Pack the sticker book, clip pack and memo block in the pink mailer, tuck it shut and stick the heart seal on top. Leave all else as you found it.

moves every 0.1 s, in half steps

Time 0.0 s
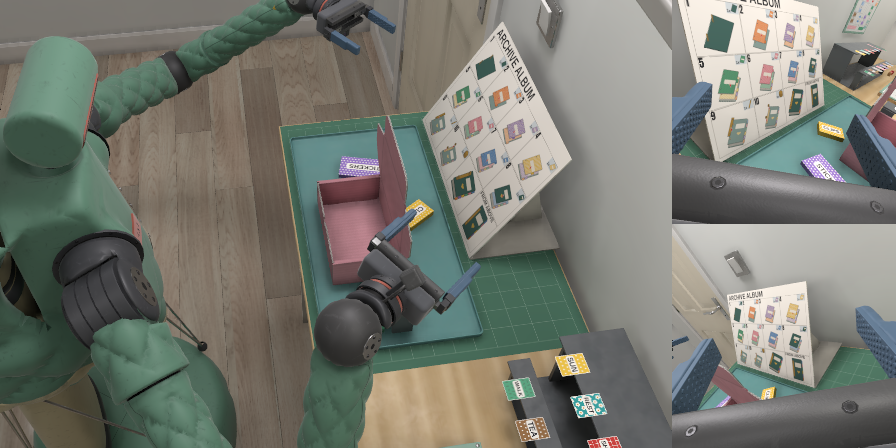C550 R540713421565507576573523436110e478820327 L522750590573507432432492427110e388825655

R497496501 L497498501
B499503496
R496496501 B497512487
B494525475
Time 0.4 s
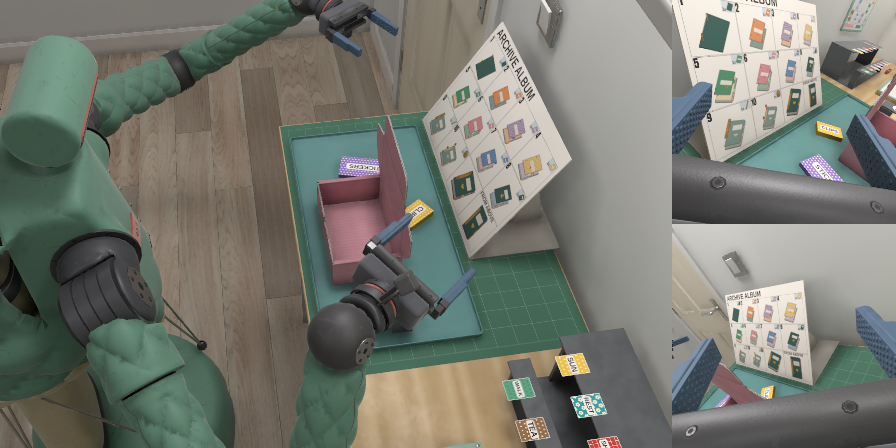C550 R537714418567507574571523434110e474820326 L524750588571507430430492429110e390825656

B490537463
B488546452
B487554443
B486560438
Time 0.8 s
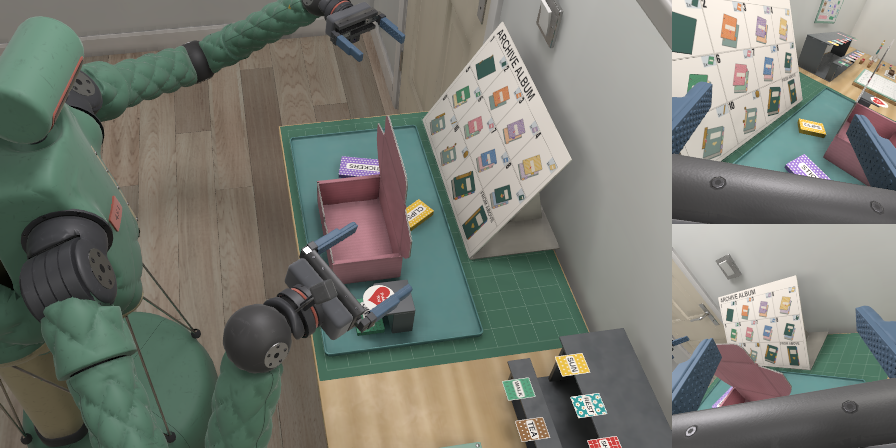C550 R513713411577507563561523424110e442819328 L526750581560507420420492440110e402825667

B486563435
B486564434
B486562435
B486556442
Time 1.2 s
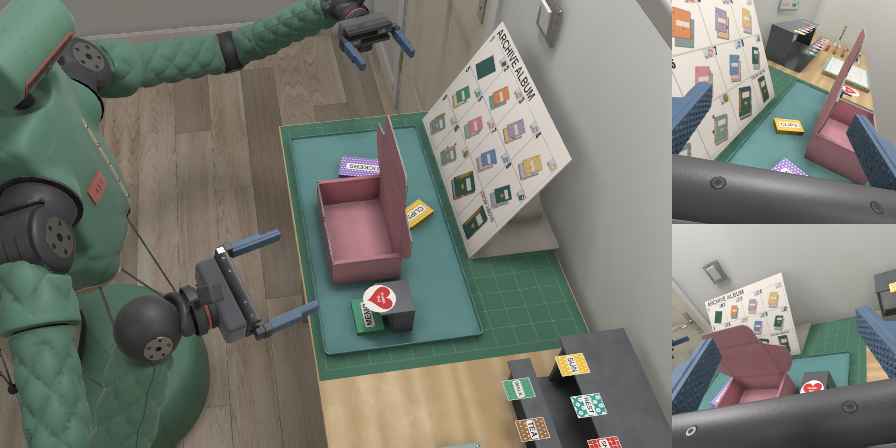C550 R483713407588507548545523414110e397820339 L528750571543507410411492456110e424825678

B488548449
B490539458
B493527472
B496515485
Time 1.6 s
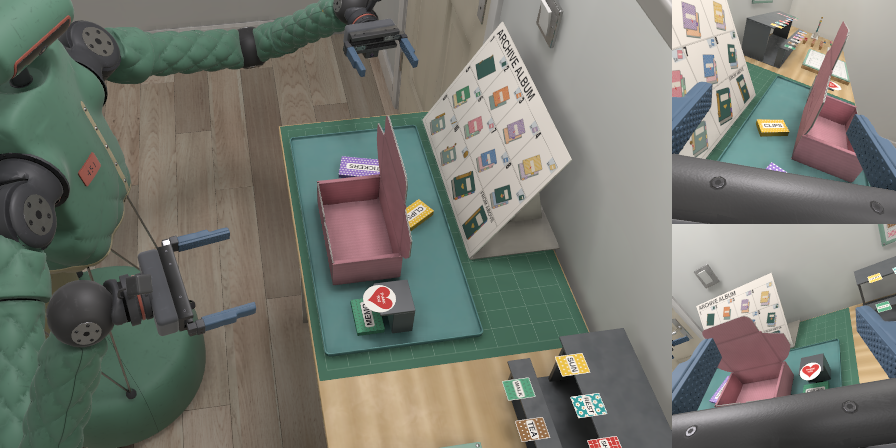C550 R466713407592507538535523409110e370820350 L528750565533507406406492466110e438825683

hold
hold
hold
hold
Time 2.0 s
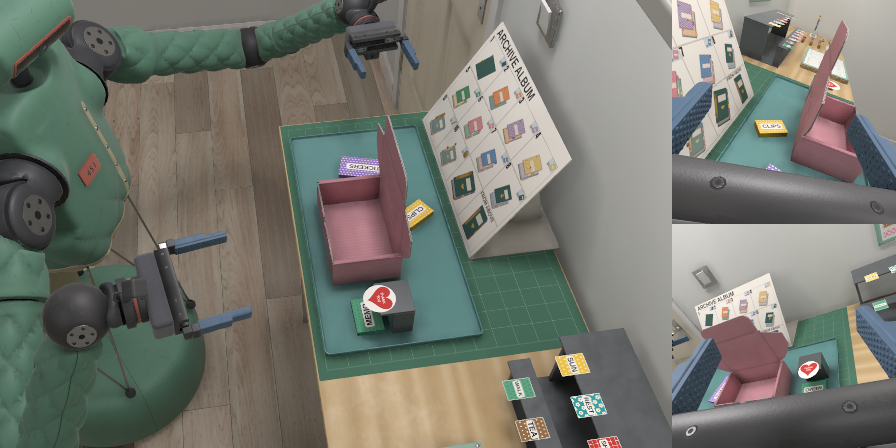C550 R466714406592507537535523409110e367820351 L529750564533507406406492466110e439825684

hold
hold
hold
hold
hold
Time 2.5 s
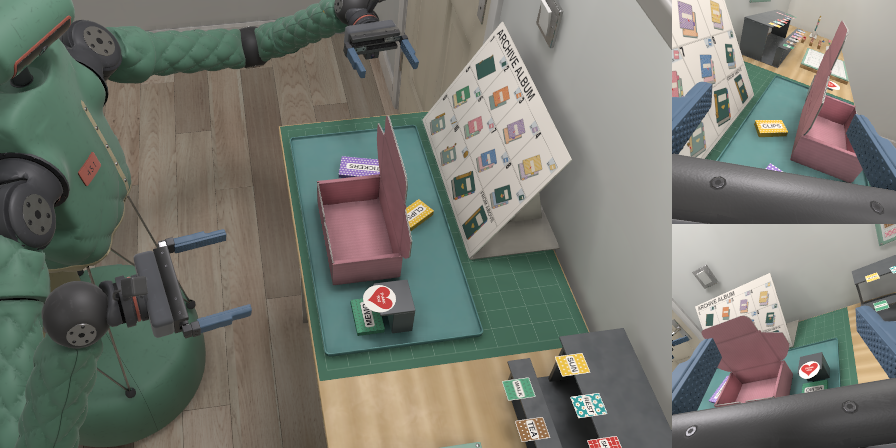C550 R466713406592507538535523409110e368820351 L528750564533507406406492466110e439825684

hold
R507514511497500503489 L496504499503496503472
R518534521495502509500 L494512492506490506500
R532560535491504514500 L493520485511482512500
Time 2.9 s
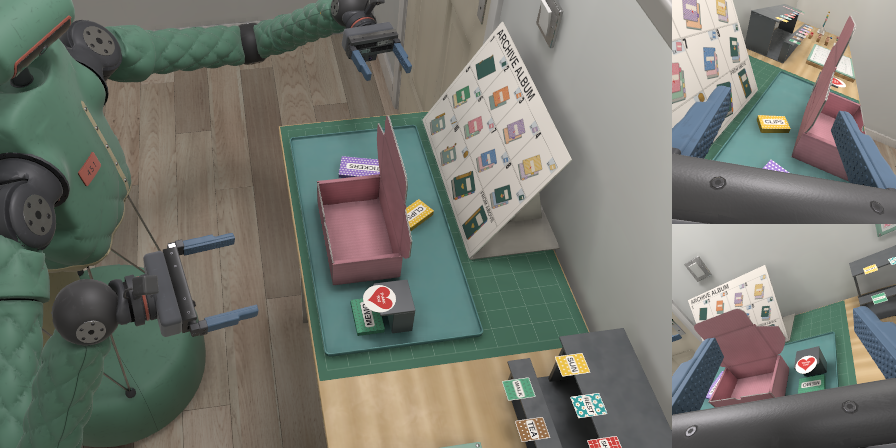C550 R469718409592512536533522408099e367820351 L528752563537511408408490461082e439823685

R542578542487504519500 L489528482514476515500
R547588548486504523500 L488532481517472519500
R547590548486504523500 L488534481517472519500
R547590546486504521500 L489532482517472519500
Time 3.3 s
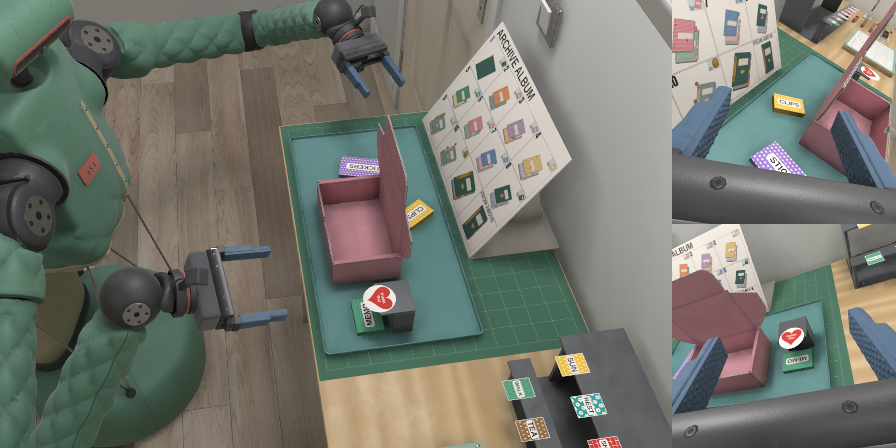C550 R479738418590529532527517405099e363814348 L526760558552528419419484443082e439815690

R547590548486506521500 L488534479519472519500
R547590548486506523500 L486532478519472519500
R545588547486504523500 L486532480517474519500
R542582544488504521500e544464494 L485532482517474519500
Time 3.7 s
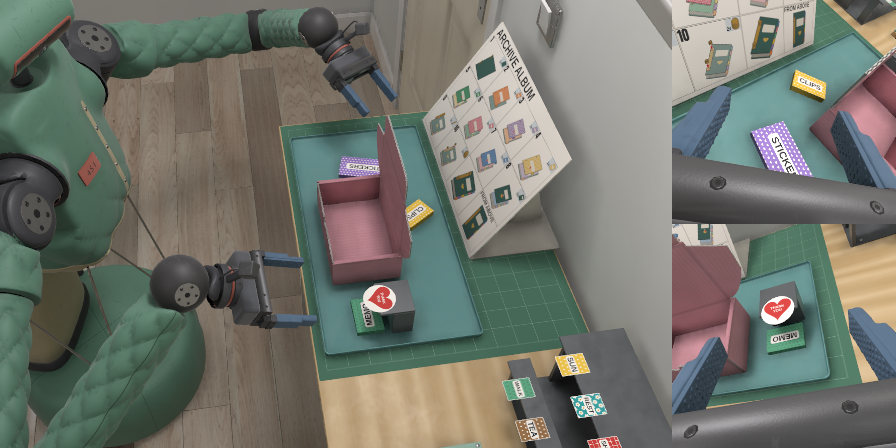C550 R490758428585546524521512403099e364801344 L524767553562545436435483426082e446811685

R541578542489504519500e573506515 L484530484517474519500
R544582543486504521500 L485530482517474517500
R546584546486504521500 L486532480517474519500
R545586547486504521500 L483534481517472519500
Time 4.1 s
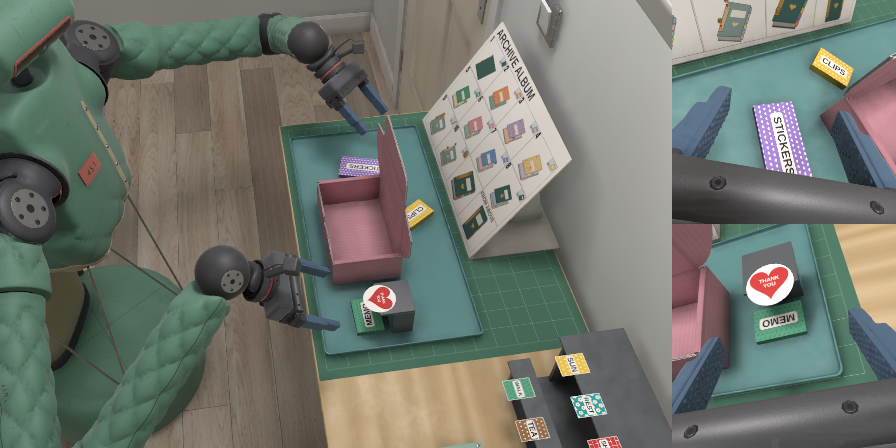C550 R500776437578561517517506402099e380805348 L521775549565561455453486413082e455808677

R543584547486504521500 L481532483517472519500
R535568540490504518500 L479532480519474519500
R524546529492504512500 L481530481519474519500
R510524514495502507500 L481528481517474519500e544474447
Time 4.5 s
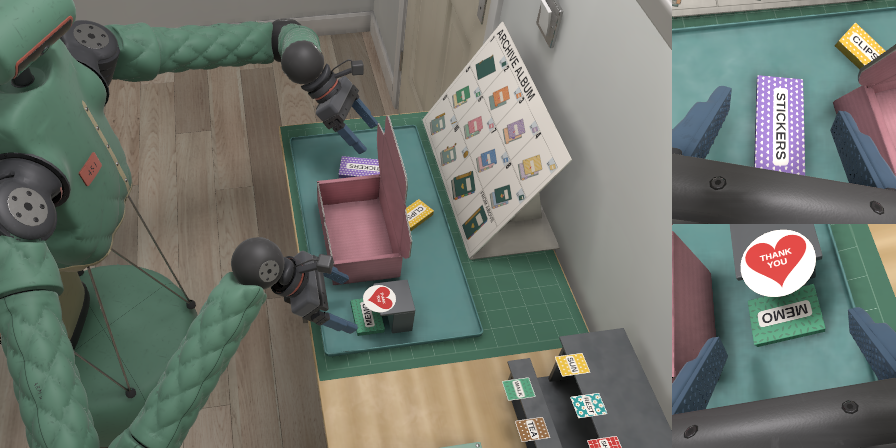C550 R507790444571570510514500401099e395813356 L517782545563574477473493404082e465805666

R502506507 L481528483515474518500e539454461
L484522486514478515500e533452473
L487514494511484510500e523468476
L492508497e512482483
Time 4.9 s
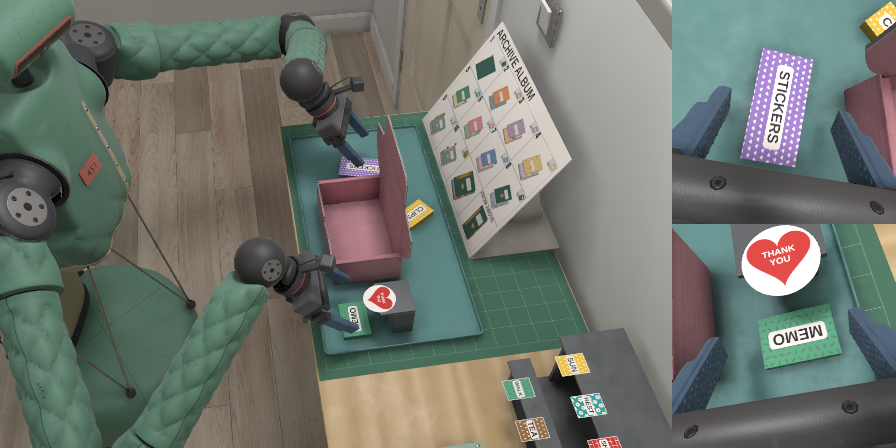C550 R507791444570571510514500401099e397814357 L515787542558581493488500401082e471796659

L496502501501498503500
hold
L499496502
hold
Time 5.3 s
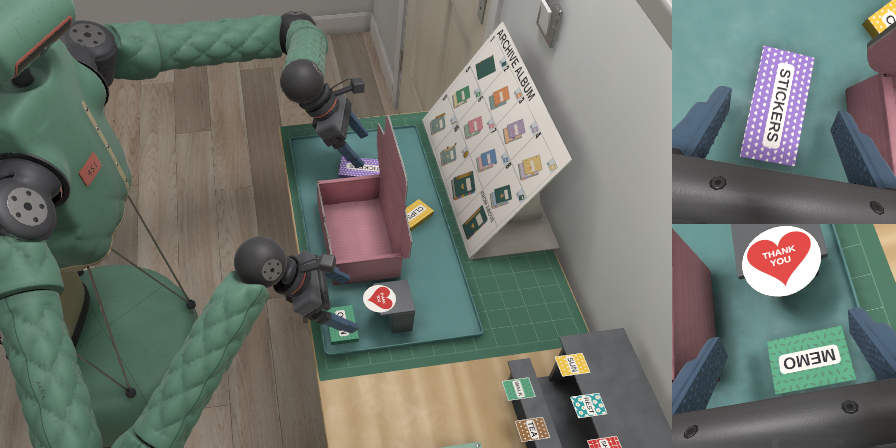C550 R507790444570571510514500401099e397814357 L515787542557582493488500401082e472795659

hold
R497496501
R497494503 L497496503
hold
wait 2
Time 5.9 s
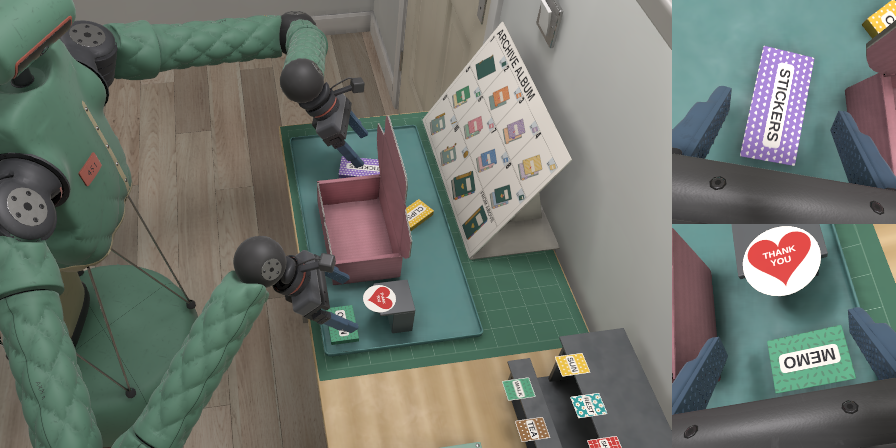C550 R507790444570571510514500401099e397813357 L515787542557582493488500401082e472795659

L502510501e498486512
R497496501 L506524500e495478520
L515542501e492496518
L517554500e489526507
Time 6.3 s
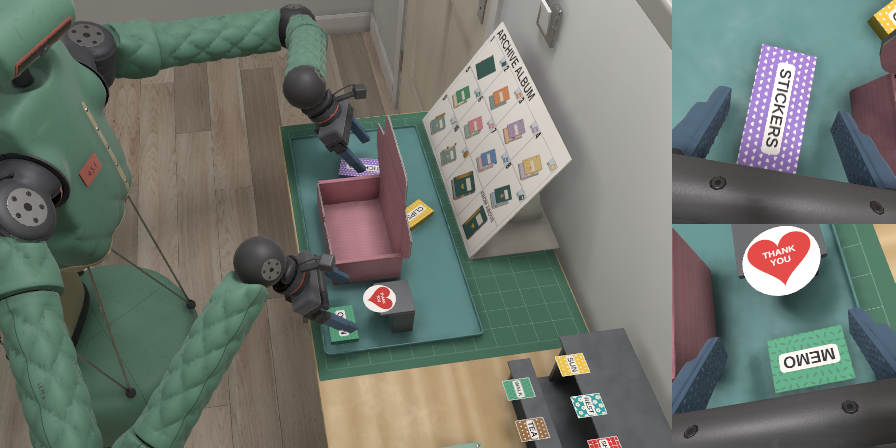C550 R507790444570571510514500401099e397814357 L516793541557582493488500401082e471792662

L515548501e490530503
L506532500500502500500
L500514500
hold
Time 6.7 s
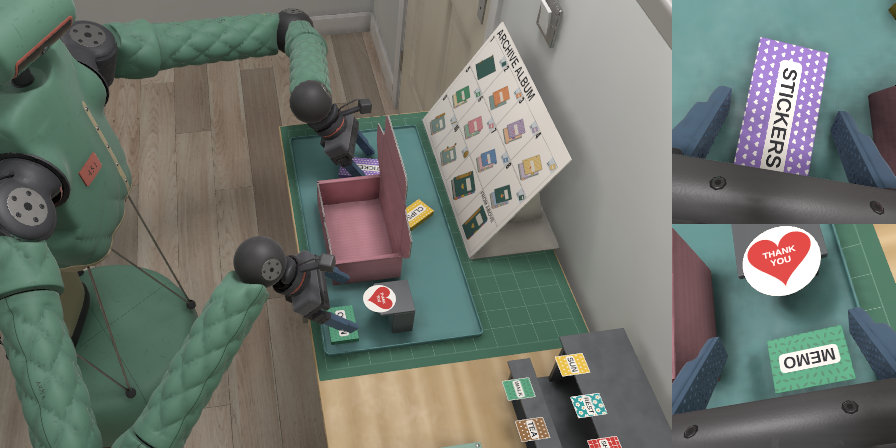C550 R507790444570571510514500401099e397813357 L519801541557582493487500401082e469796663

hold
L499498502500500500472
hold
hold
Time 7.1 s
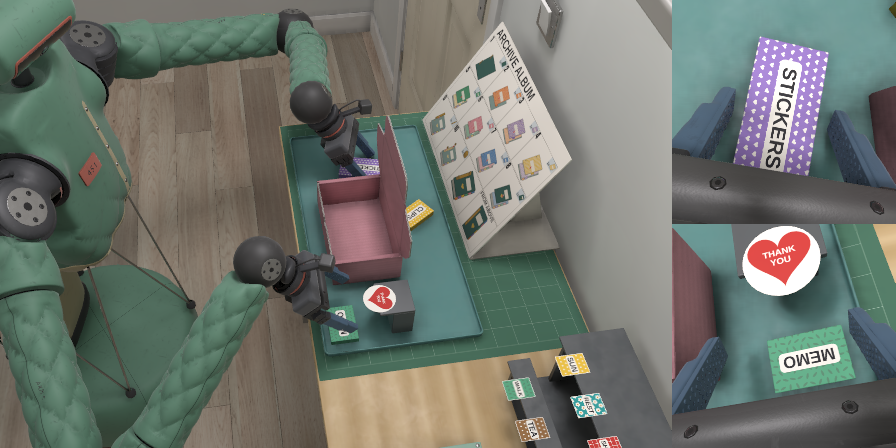C550 R507790444570571510514500401099e397813357 L519801541557582493487500401065e469796663

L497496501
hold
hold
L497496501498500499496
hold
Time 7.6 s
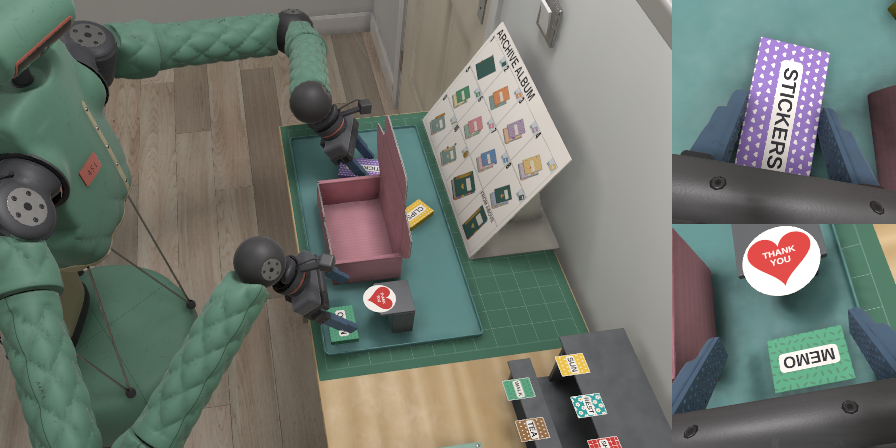C550 R507790444570571510514500401099e397813357 L519801541557582493487500401057e469796663

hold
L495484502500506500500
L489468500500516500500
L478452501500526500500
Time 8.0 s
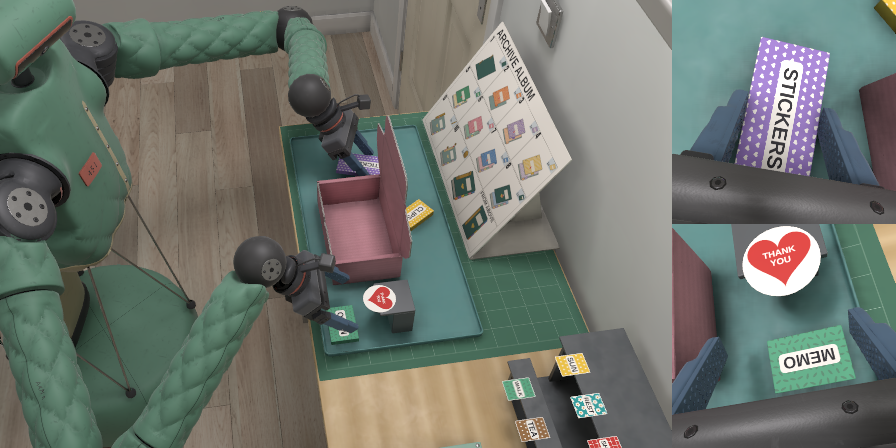C550 R507790444570571510514500401099e397813357 L517797541556582488480500402057e469795664

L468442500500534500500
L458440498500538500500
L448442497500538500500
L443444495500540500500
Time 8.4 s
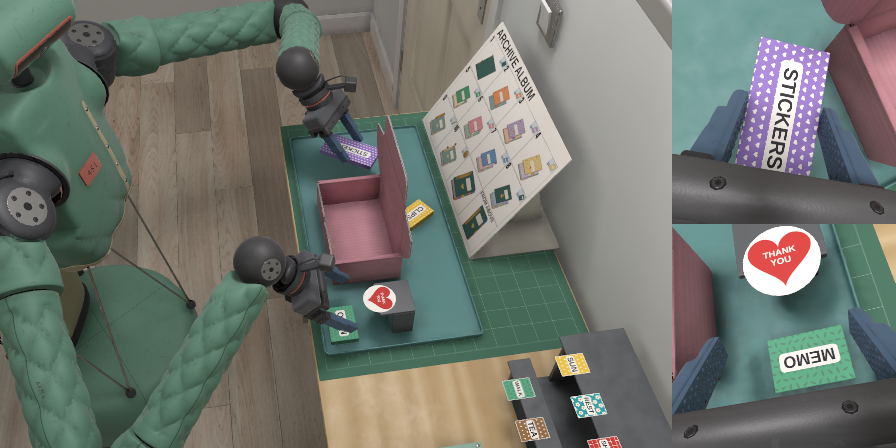C550 R507790444570571510514500401099e397813357 L508785540551582473454500411057e467789669

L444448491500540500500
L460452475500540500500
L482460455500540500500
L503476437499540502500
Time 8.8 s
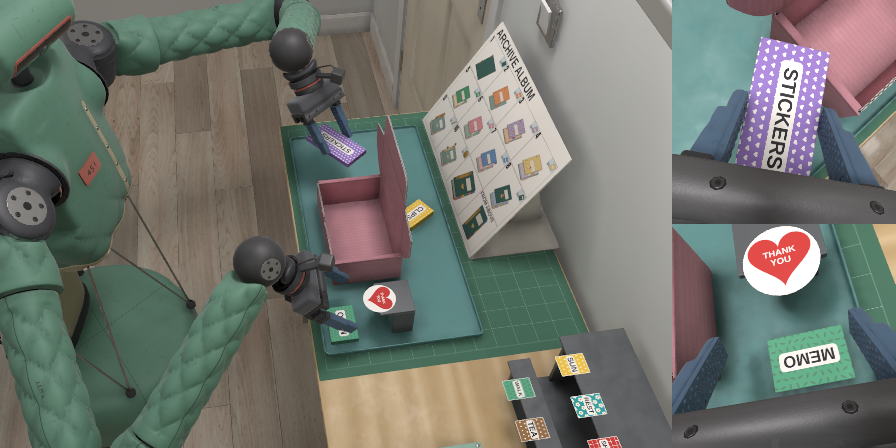C550 R507790444570571510514500401099e397813357 L501776533541582460429500429057e468786668

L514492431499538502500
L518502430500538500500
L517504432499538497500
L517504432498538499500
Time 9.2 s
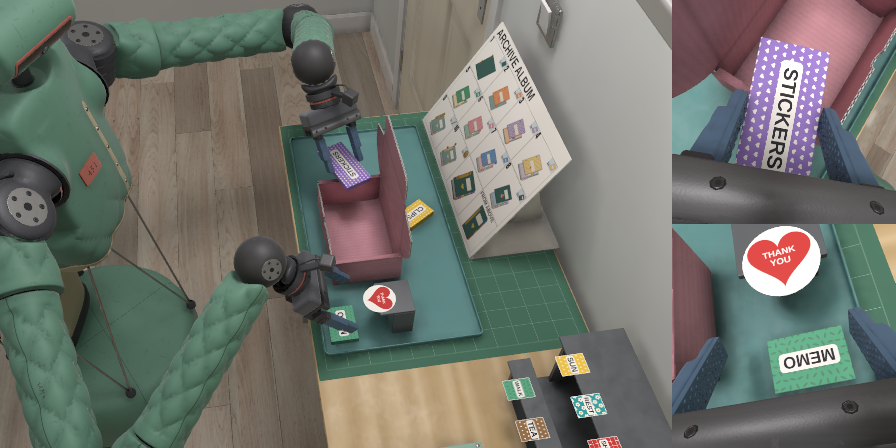C550 R507790444570571510514500401099e397813357 L505777517527582450412500452057e474788657

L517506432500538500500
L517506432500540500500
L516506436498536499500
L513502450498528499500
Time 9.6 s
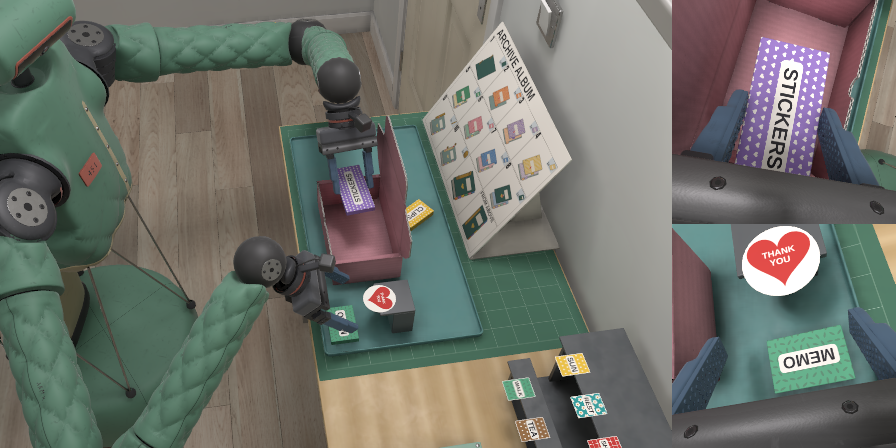C550 R507790444570571510514500401099e397813357 L510779503512582444402500478057e480790644

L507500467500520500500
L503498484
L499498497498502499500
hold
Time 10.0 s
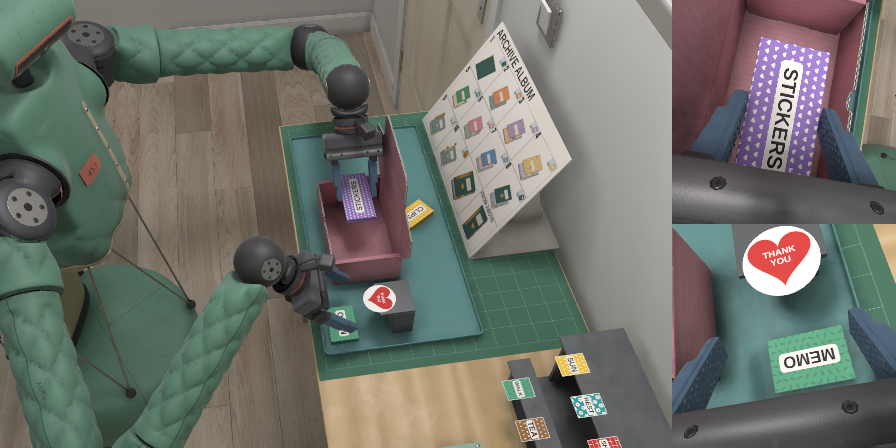C550 R507790444570571510514500401099e397813357 L510779499509582443401500484057e482791640

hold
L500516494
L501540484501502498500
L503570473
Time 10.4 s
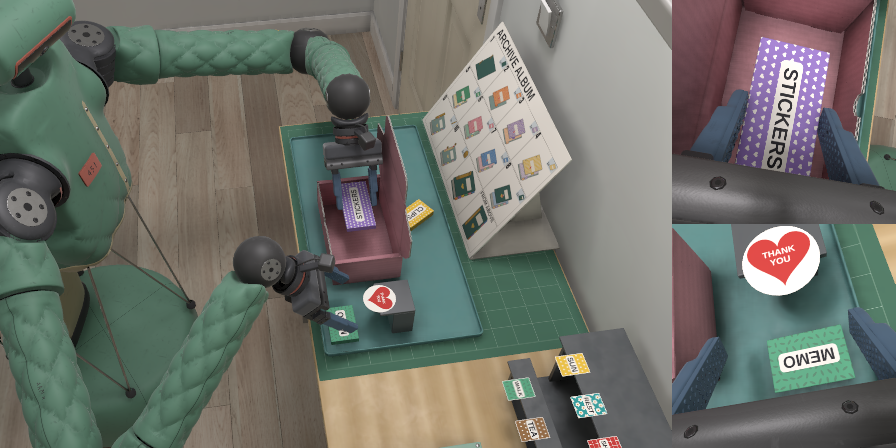C550 R507790444570571510514500401099e397813357 L511785497509582443401500485057e481793639

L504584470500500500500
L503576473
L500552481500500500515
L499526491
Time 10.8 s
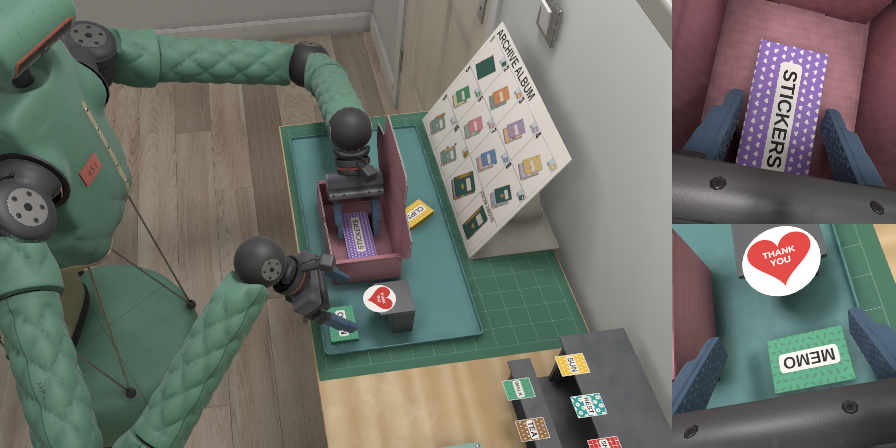C550 R507790444570571510514500401099e397813357 L512800491508582443401500485072e480801636

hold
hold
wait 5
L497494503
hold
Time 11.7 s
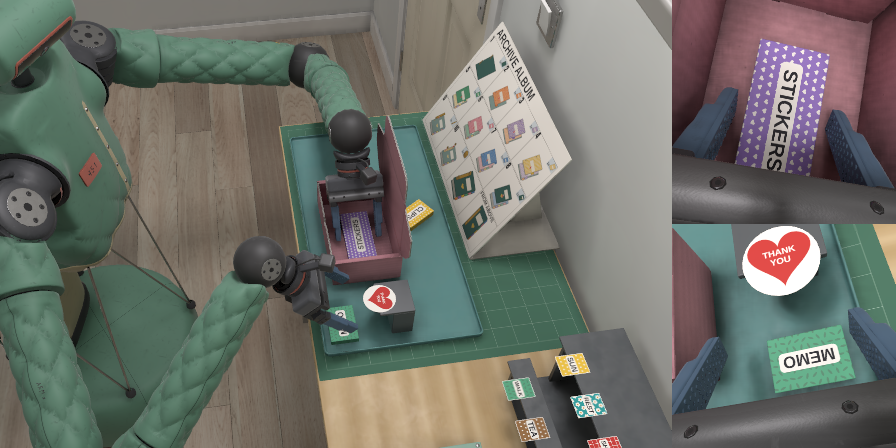C550 R507790444570571510514500401099e397813357 L512800491508582443401500485072e480802636

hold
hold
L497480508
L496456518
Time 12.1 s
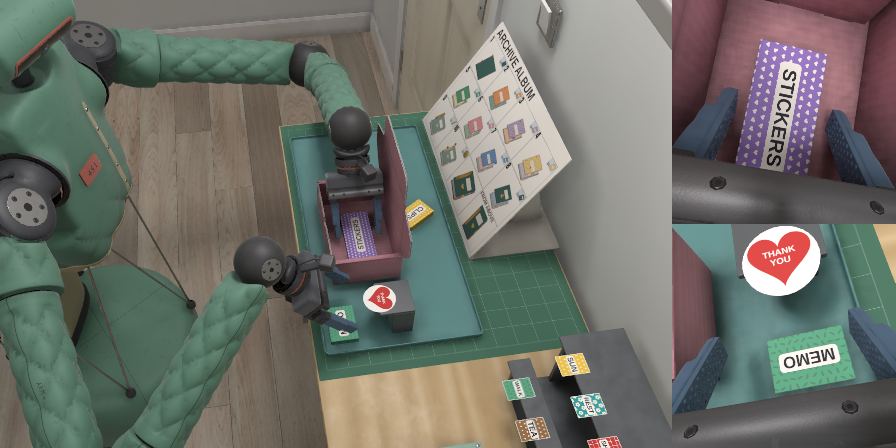C550 R507790444570571510514500401099e397813357 L512797492508582443401500485072e480801636

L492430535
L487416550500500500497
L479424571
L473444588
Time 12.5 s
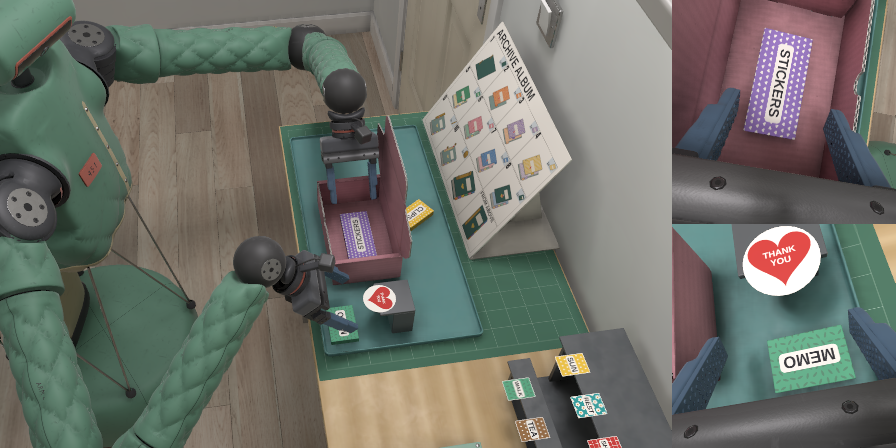C550 R507790444570571510514500401099e397813357 L508782505509582443401500485069e480794643

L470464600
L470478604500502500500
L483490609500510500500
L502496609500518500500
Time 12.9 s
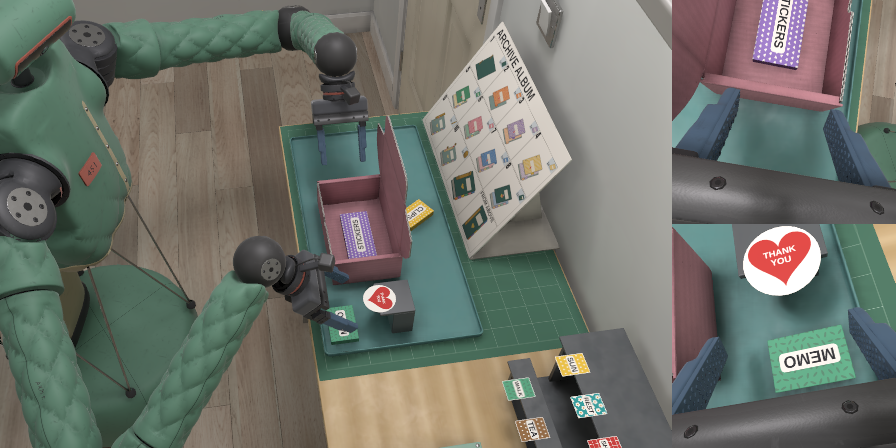C550 R507790444570571510514500401099e397813357 L504778527506582443401501490069e471792662

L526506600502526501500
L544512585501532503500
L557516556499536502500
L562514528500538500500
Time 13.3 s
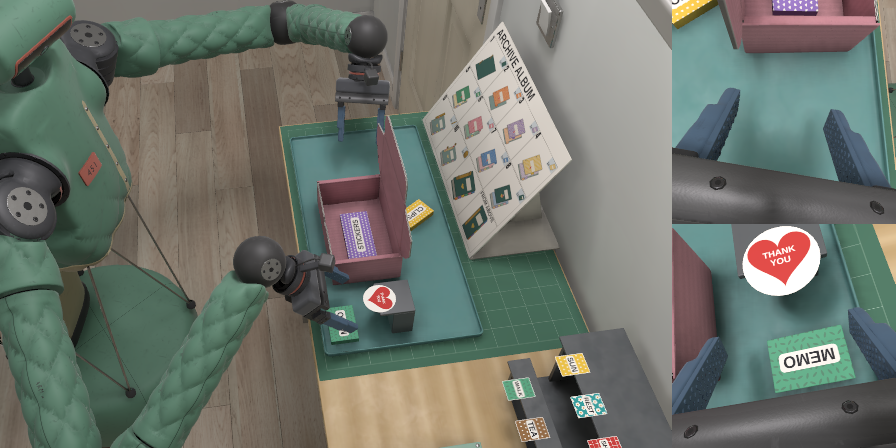C550 R507790444570571510514500401099e397813357 L514781542492582443401500514069e464795671

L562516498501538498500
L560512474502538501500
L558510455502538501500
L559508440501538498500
